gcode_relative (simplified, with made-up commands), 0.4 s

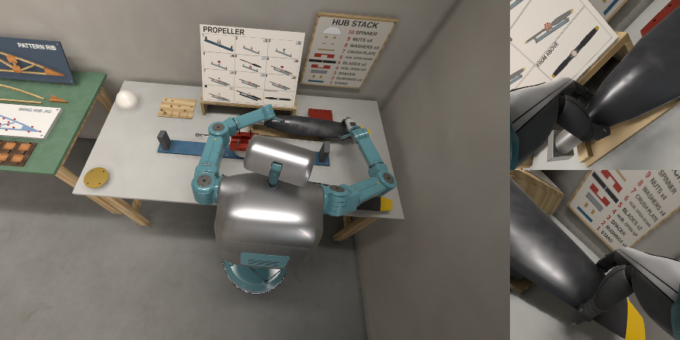R 650 -436 85, 29 0 -96, 96 -1 29, 86, tips 15 -10 124, 21 94 126, 4 88 125. L 657 11 87, 0 0 -100, -100 1 0, 41, tips 15 -16 124, 21 -72 125, 4 -72 125. Base. Camera -271 63 1199, 47 0 -88, 8 -100 4

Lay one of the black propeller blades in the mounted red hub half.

T1 G91 G1 X-11.4 Y0.4 Z73.9 A0.0 B0.0 C0.0 S71.0
T2 G91 G1 X-12.1 Y0.4 Z74.2 A0.0 B0.0 C0.0 S26.2
T2 M100 (thumb) 0.7 -1.0 -0.7
